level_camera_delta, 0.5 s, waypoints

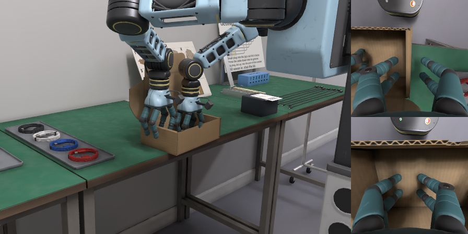R 59 408 1239, 1 100 -1, -65 0 -76, 30, tips 19 -23 131, 19 23 131, -19 23 131, -19 -23 131. L -42 362 1122, 0 100 2, -63 1 -77, 44, tips 18 30 131, 19 -30 131, -19 -30 131, -19 30 131. Base. Camera 426, 1 27 96, 100 -3 0

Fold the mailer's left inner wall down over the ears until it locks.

R501511500498500498501t500500500i500500500m500513503r500495502 L480465482498510499500t500500499i500500500m500500500r500501499 B500500500
